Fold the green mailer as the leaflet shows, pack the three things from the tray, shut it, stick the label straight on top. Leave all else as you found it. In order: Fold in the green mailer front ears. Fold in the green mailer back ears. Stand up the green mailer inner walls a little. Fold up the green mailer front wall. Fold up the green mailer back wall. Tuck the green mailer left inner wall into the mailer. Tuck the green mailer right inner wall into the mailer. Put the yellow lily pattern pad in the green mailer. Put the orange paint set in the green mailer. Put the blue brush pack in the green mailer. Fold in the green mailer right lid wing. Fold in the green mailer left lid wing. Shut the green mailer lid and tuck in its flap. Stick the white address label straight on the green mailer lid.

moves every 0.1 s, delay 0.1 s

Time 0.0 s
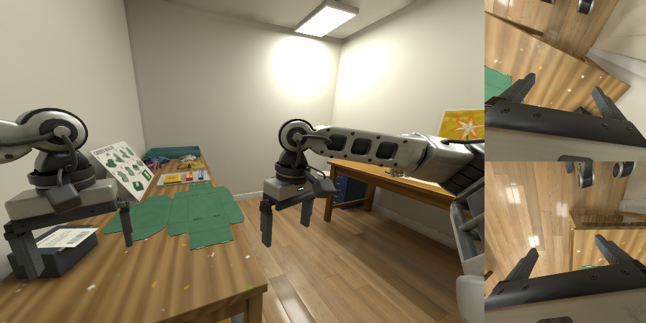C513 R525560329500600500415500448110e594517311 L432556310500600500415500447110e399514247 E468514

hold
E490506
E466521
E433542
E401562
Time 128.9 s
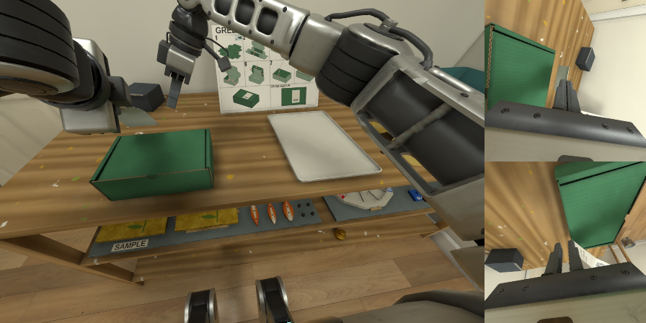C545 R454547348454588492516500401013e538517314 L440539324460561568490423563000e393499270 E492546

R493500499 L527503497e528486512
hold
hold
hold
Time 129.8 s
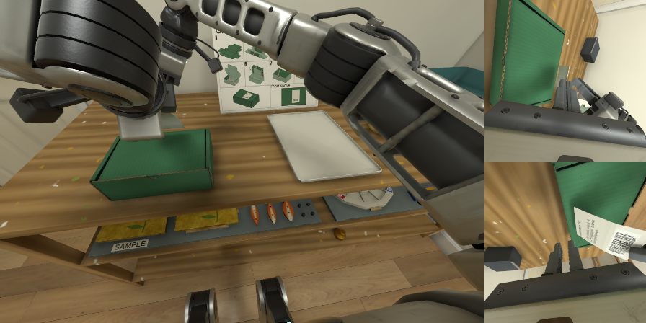C545 R450548347453588493516500401013e535516313 L454540323460562568490423564000e406490277 E492546

L499500500
hold
R500501500 L500501500
R500504498 L499508500
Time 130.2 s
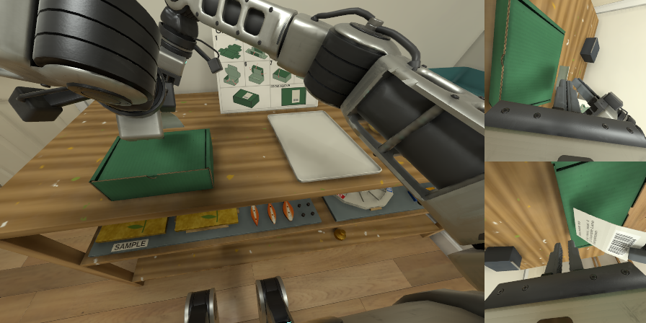C545 R450548347453588493516500401013e535517313 L454540323460562568490423563000e406490277 E492546

R500507496 L497515500500499501500
R501509491498499499500 L498518496
R503509487495498499500 L501518491
R503510485496498499500 L502518488e507498504
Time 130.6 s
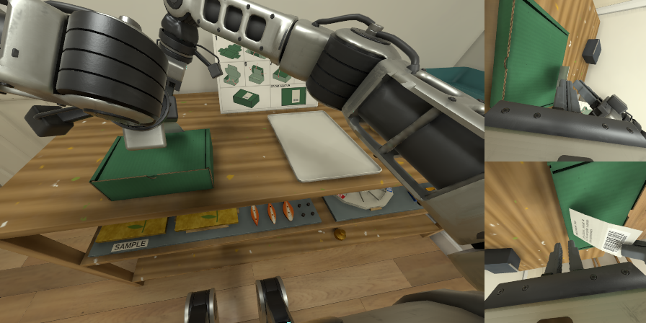C545 R450550345454588491516499401013e536518314 L453545323459561568490423563000e407492278 E492546

R502511486498499500500 L502518488e510492502
R502511488 L502519489e509497504
R502512489500500500500 L501520491e508504507
R501513489501500500500 L501522494
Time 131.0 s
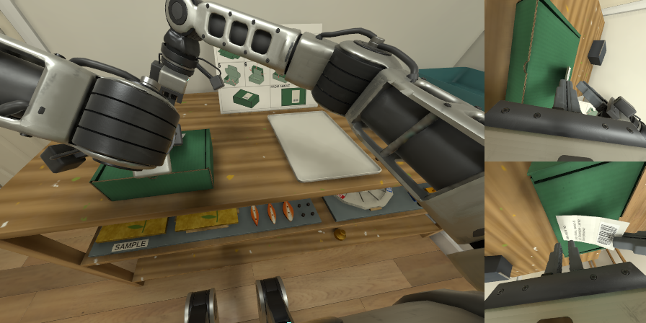C545 R451555339454588487518495402013e540521315 L454553318459561568490423563000e410491280 E492546

R501512489e511503501 L501521496
R502513492501501500500 L500513498
R501513496501501500500 L500504499
R500513497
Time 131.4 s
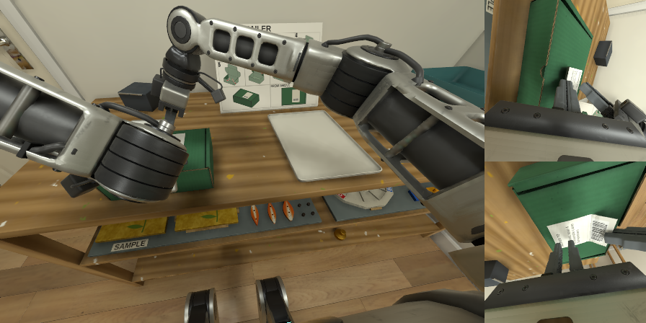C545 R452560335454588489517496402013e544523316 L454560316459561568490423563000e413494284 E492546

R500513498501500500500
R500508499503501500500
R500507500505503500500 L500501500499500500510
L500501500499500500507
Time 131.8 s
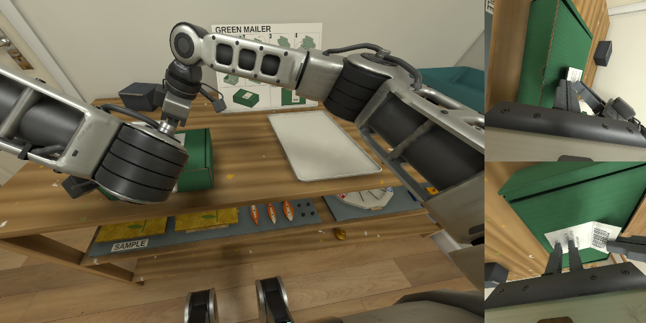C545 R452564334453588492516499401013e546525317 L454561316459561568490423563000e413494284 E492546

L500500500499500500510
hold
L500498500
L501495492e504489497
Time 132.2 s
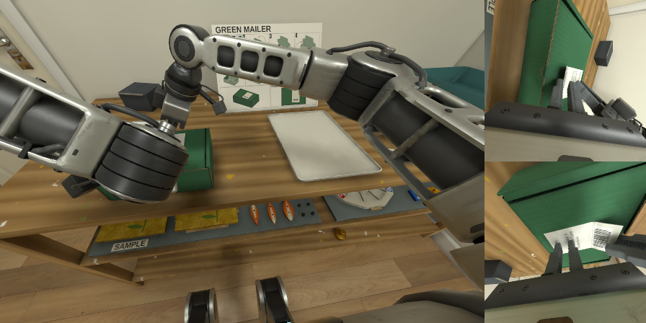C545 R452564334453588496514503401013e547524317 L454561316459561568490423563011e413494284 E492546

L501491485499501499504e504480491
L497488489492506493500e472486474
L491487497483512485508e437503454
L480487501480513481500e424517439
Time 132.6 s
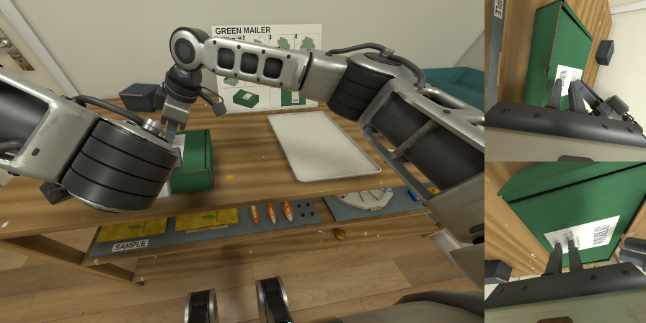C545 R452564334452588496514503401013e546525317 L454558311464566566490427567015e409490279 E492546

L470486502481512481512e433529435
L460489502484508483500e447537440
L451492503486504485511e462538448
L447493503486502487500e475534459
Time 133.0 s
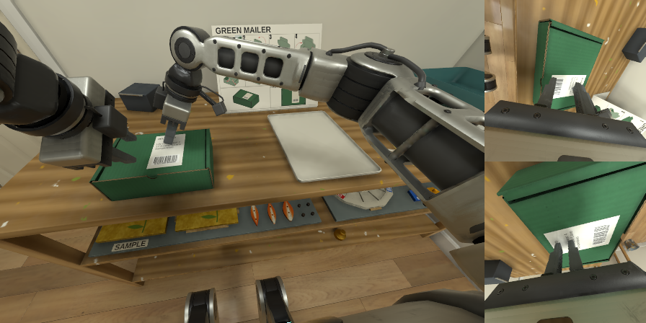C545 R452564334453588496514503401013e547525317 L442552312496588548485452587035e380501252 E492546

L447493503486502488516e485525470
L446494502488501491500e491517478
L445495500490501495519
L444496499492501499500
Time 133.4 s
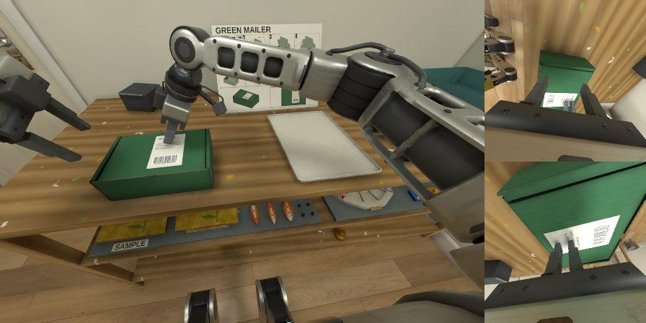C545 R452564334453588496514503401013e547524317 L419549313514595529480474594062e373513238 E492546

R500505500 L446497499493501502500
R500500500 L465498500
R501493497 L487500500
R503492480498499500500
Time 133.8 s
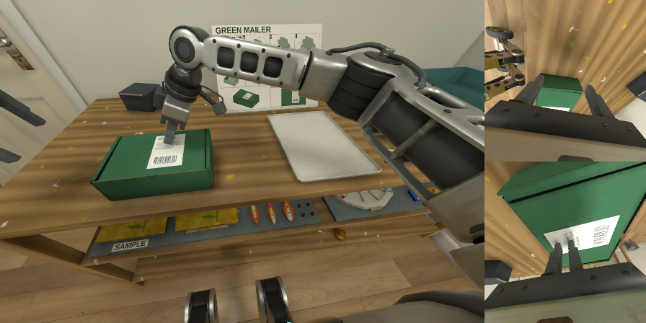C545 R452564334453588495514502401013e547524317 L398547312516597520481483597081e372516235 E492546

R506497463496497500500
R505507470496498499500
R502512489
R500509498502501500500e503499500
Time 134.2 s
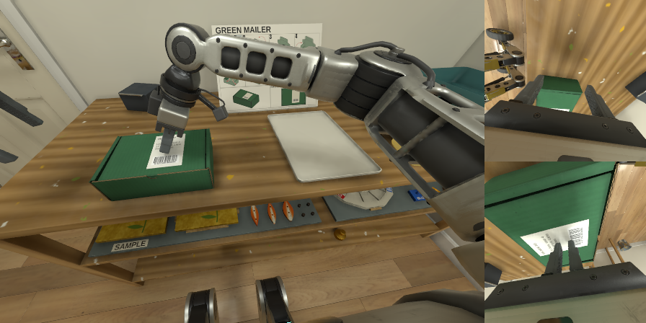C545 R454563323454588491516498401013e550525317 L397547312515597520482483597081e371516234 E492546

R500504500504502501500
R500499500503502500500
R500492499
R501491490498499499500
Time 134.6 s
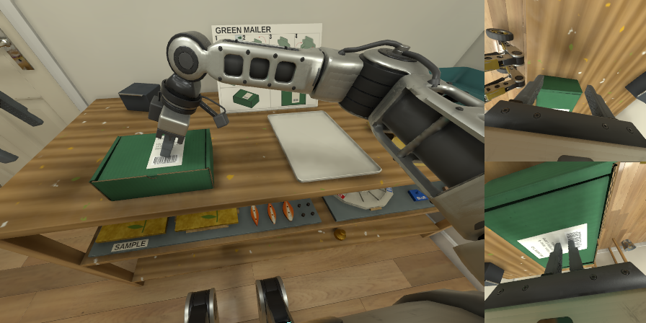C545 R454564323453588495514502401013e551523317 L398547312514597520482483597081e372516234 E492546

R503497481496497499500
R502506485496498500500
R501512495
R500510500502501500500
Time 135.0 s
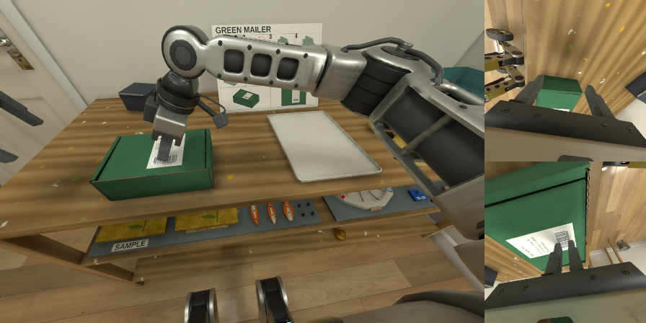C545 R455563317454588491516498401013e551523317 L398547312514597520482483597081e372516235 E492546

R500504500505502500500
hold
R500504500
R500504500500500500500
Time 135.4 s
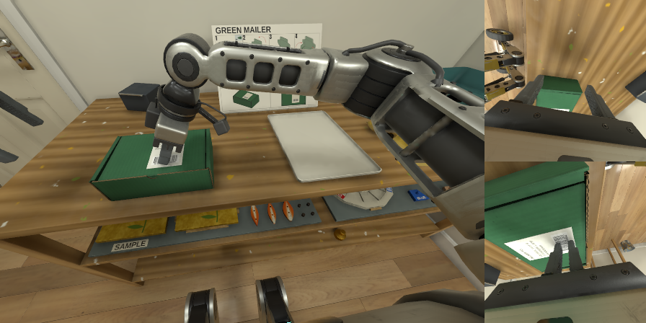C545 R455565317453588495514502401013e552523317 L398547312514597520482483597081e372516235 E492546

hold
R501502500500500499512
R511489502499499498500
R525473504498499498533e520484498
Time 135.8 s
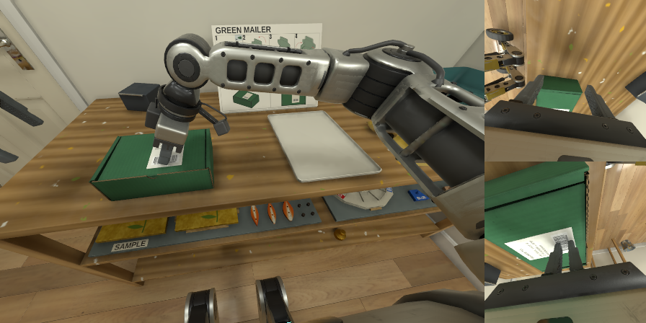C545 R455564317453588495514502401013e553523317 L398547312514597520482483597081e372516235 E492546

R541469507498499499500
R552479508499500498540
R557486509500500498540
R558486509500500498540
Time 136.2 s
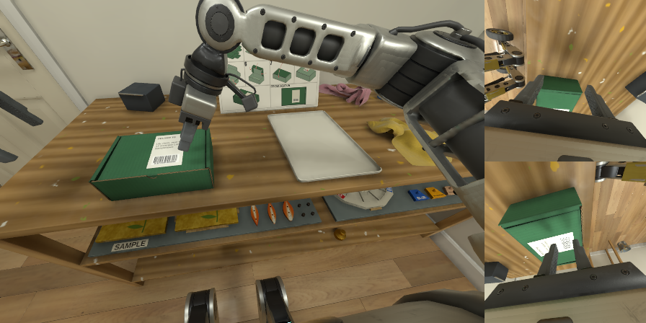C545 R471554320455589493515500401045e566519315 L398547312514597520482483597081e372516234 E492546

R558486509500500498536e546496484
R555487508500500497500
R536491505
R513497502
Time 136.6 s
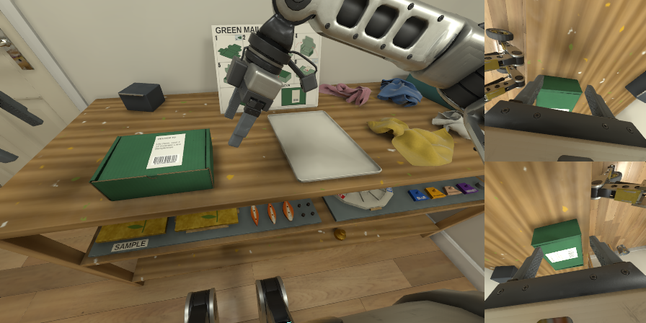C545 R496548323458590494515500401090e586518309 L398547312514597520482483597081e372516234 E492546

hold
hold
hold
hold
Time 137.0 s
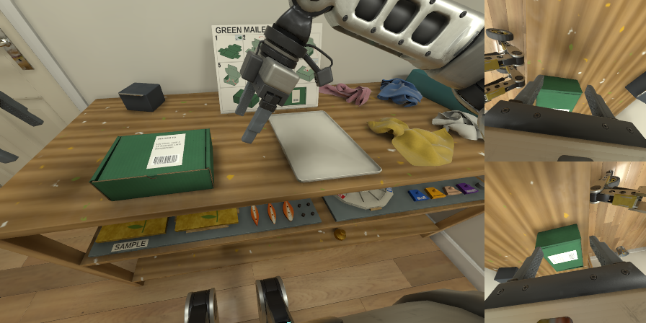C545 R499547324458591494515500401090e589518308 L398547312514597520482483597081e372516234 E492546

hold
hold
hold
hold
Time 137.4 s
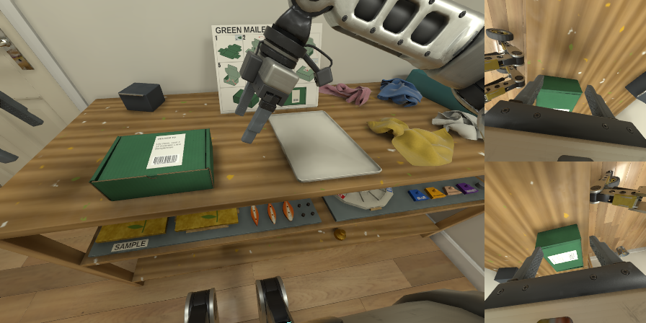C545 R499547324458591494515500401090e589518308 L398547312514597520482483597081e372516234 E492546

hold
hold
hold
hold
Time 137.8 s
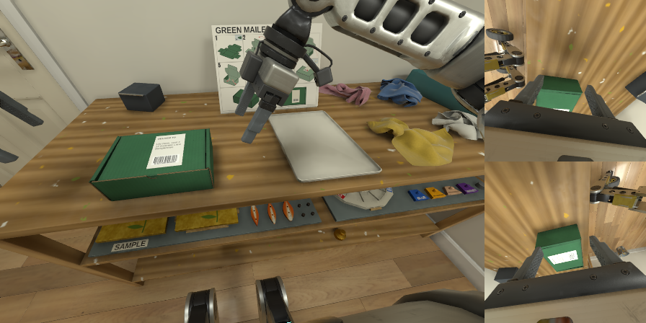C545 R499547324458591494515500401090e589518308 L398547312514597520482483597081e372516234 E492546

done
